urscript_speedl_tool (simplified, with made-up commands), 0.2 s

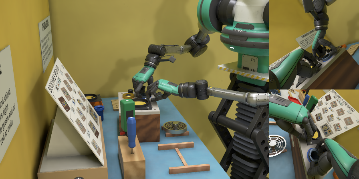R 38 464 1375, 0 100 0, -67 0 -74, 27, tips 16 17 107, 16 76 108, 6 43 74, -10 40 67, -21 39 59. L 66 444 1306, -66 70 27, 65 71 -26, 5, tips 15 -39 123, 24 -60 126, 6 -59 126, -10 -40 66, -22 -39 60. Base. Camera 593, 0 30 96, 100 2 0

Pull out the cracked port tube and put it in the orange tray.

right: speedl(in_tool([0.000, 0.000, 0.000, 0.00, 0.00, 0.00]), a=5)
right: rq_move(228)
right: set_thumb([0.011, 0.108, -0.042])
right: set_index([0.019, -0.098, -0.053])
right: set_middle([0.000, 0.000, -0.007])
right: set_ring([0.000, -0.004, -0.010])
right: set_little([0.001, 0.000, -0.013])
left: speedl(in_tool([0.000, 0.000, 0.000, 0.00, 0.00, 0.00]), a=5)
left: rq_move(191)
left: set_thumb([0.000, 0.012, -0.001])
left: set_index([0.000, 0.000, 0.000])
left: set_middle([0.000, 0.000, 0.000])
left: set_ring([0.000, 0.000, 0.000])
left: set_little([0.000, 0.000, 0.000])
set_base([0.000, 0.000, 0.00])
